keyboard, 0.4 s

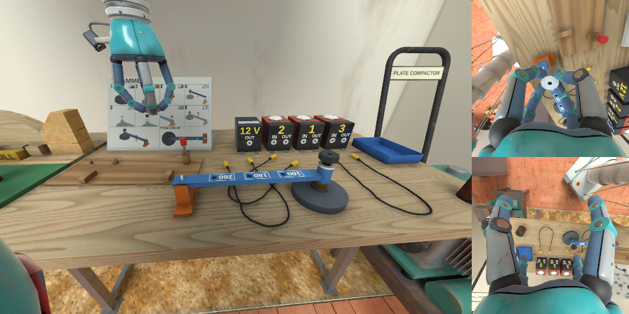R 420 -137 31, 0 100 0, -81 0 59, 126, tips 0 -73 123, 72 0 123, 0 72 123, -72 0 123. L -166 56 321, -1 100 1, -51 -1 86, 20, tips 0 15 122, 17 0 122, 0 -18 123, -17 0 123. Base. Head 36 28. Camera 278, 0 47 88, 100 0 0

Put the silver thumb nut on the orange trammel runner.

L> d43 f59 s32 q23 x15
